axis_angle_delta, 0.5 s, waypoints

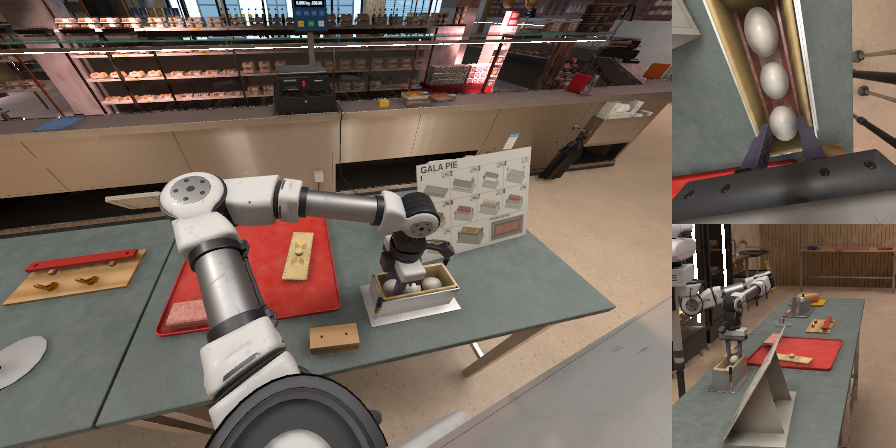R 474 -277 950, 0 0 -100, -98 19 0, 35. Base. Camera 247 -31 1438, 67 -27 -69, -37 -93 0

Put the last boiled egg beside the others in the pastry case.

position: 0.0 0.0 -2.0; rotation: -0.70 0.51 -0.50 0.7; gripper: 3.8
base: 0.0 0.0 0.0
